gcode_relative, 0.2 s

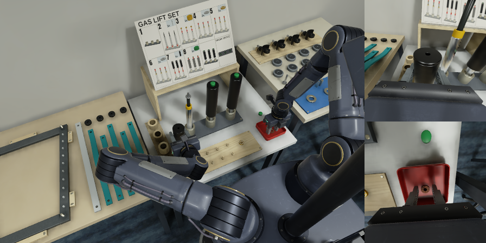R 391 -268 16, 0 0 -100, 0 -100 0, 35. L 493 170 135, 95 -5 -30, -5 -100 0, 50. Base. Camera -94 349 1051, 56 -19 -81, -39 -92 -5

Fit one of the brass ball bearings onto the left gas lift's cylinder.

T1 G91 G1 X0.0 Y-0.1 Z6.8
T2 G91 G1 X0.1 Y0.7 Z4.9 A0.0 B0.0 C0.0 S39.7
